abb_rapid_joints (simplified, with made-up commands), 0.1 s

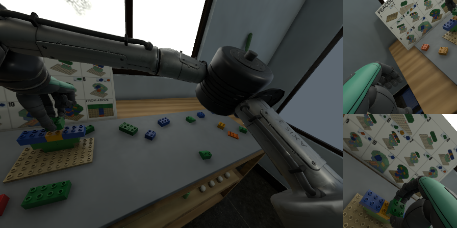R joints 134 9 -94 88 75 -85 80, 592 86 118, -1 -2 -100, 100 -2 -1, 26, tips 15 24 124, 24 64 126, 6 66 125, -10 43 56, -22 42 51. L joints 144 104 -73 121 100 -98 14, 401 420 216, -1 0 -100, -100 9 1, 53, tips 15 -13 125, 21 -81 125, 4 -81 126, -12 -82 122, -27 -84 109. Torso joints 69. Base. Head -28 12. Camera 260 -43 341, 71 -47 -52, -44 -88 19
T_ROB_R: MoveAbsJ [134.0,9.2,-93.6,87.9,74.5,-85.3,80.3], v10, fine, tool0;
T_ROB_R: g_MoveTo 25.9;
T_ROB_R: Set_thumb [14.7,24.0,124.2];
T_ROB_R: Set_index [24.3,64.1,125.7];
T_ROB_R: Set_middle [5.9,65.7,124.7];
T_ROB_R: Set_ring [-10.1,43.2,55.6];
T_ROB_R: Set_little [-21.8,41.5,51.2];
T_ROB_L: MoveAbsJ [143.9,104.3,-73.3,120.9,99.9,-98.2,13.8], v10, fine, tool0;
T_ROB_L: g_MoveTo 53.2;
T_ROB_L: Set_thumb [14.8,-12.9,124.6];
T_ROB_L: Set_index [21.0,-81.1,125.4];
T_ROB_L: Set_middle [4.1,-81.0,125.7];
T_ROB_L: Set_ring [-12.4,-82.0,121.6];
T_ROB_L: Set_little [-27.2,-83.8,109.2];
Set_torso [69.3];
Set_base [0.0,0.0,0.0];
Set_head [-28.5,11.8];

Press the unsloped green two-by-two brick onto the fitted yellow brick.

T_ROB_R: MoveAbsJ [133.6,7.9,-93.5,86.7,73.8,-84.7,80.2], v80, fine, tool0;
T_ROB_R: g_MoveTo 11.4;
T_ROB_R: Set_thumb [18.7,49.0,117.2];
T_ROB_R: Set_index [21.6,48.6,120.7];
T_ROB_R: Set_middle [5.8,56.0,120.6];
T_ROB_R: Set_ring [-10.2,43.5,55.3];
T_ROB_R: Set_little [-21.3,41.1,51.6];
T_ROB_L: g_MoveTo 53.3;
T_ROB_L: Set_thumb [14.9,-12.6,124.7];
T_ROB_L: Set_index [20.9,-81.5,126.0];
T_ROB_L: Set_middle [4.1,-80.9,125.8];
T_ROB_L: Set_ring [-12.4,-82.3,121.6];
Set_base [0.0,-0.1,0.0];
